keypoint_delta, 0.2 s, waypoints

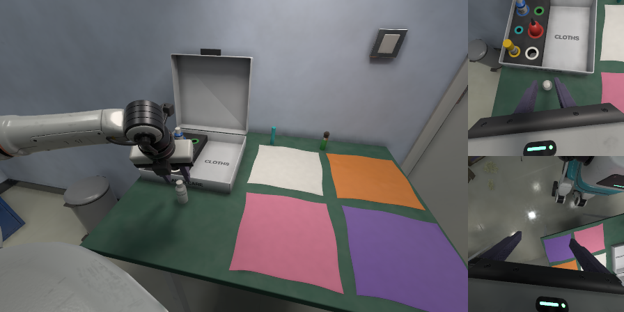R 385 23 -39, 0 100 0, -79 0 62, 128. L -161 394 442, -2 89 45, 100 0 5, 44. Base. Head 38 36. Camera 496, 0 59 81, 100 0 0

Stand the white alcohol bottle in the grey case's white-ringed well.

R500501500 L500518500500500500500500500 B499500500 E499500
